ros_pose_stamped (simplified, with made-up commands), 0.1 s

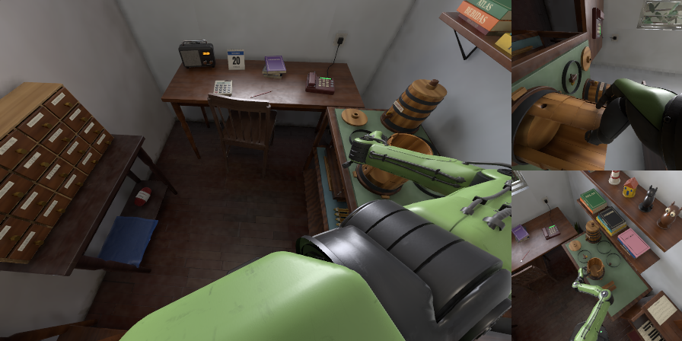R 314 -670 974, -41 -74 -53, 87 -50 3, 33, tips 15 13 124, 15 80 125, 6 44 73, -10 40 65. Base. Camera 114 -29 1520, 50 -22 -84, -41 -91 0
pose: {position: {x: 0.3141, y: -0.6697, z: 0.9741}, orientation: {x: 0.762, y: 0.432, z: -0.412, w: 0.252}}
gripper: {position: 0.0334}
thumb: {thumb_x: 0.0149, thumb_y: 0.0134, thumb_z: 0.1242}
index: {index_x: 0.0154, index_y: 0.0801, index_z: 0.1252}
middle: {middle_x: 0.0064, middle_y: 0.0435, middle_z: 0.0734}
ring: {ring_x: -0.0098, ring_y: 0.0402, ring_z: 0.0654}
base: {forward: 0.0000, left: 0.0000, turn_left: 0.000}

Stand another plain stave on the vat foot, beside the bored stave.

pose: {position: {x: 0.3142, y: -0.6696, z: 0.9739}, orientation: {x: 0.761, y: 0.432, z: -0.413, w: 0.254}}
gripper: {position: 0.0336}
thumb: {thumb_x: 0.0150, thumb_y: 0.0139, thumb_z: 0.1241}
index: {index_x: 0.0154, index_y: 0.0796, index_z: 0.1252}
middle: {middle_x: 0.0064, middle_y: 0.0436, middle_z: 0.0730}
ring: {ring_x: -0.0098, ring_y: 0.0401, ring_z: 0.0649}
